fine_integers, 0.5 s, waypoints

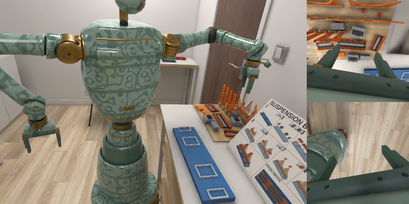R 152 -398 790, 0 0 -100, 0 -100 0, 110. L 294 605 1018, -1 -1 -100, 86 -51 0, 82. Base. Camera 965 -249 1376, -81 38 -44, 40 92 5
15193,-39814,79025,31405,31,4,11000,29440,60511,101813,27250,15613,-175,8200,0,0,0

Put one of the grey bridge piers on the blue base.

15169,-39829,78990,31402,31,7,11000,29562,60978,96630,27284,15622,-78,8200,-17,10,0
